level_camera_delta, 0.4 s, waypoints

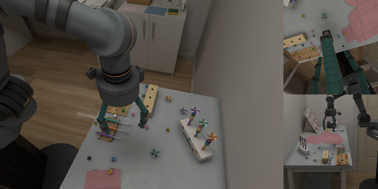R -52 448 269, 0 100 0, 20 0 -98, 109. Base. Camera 647, 1 77 64, 100 -1 0

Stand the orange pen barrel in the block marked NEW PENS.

R493546515500446500447 B500500500
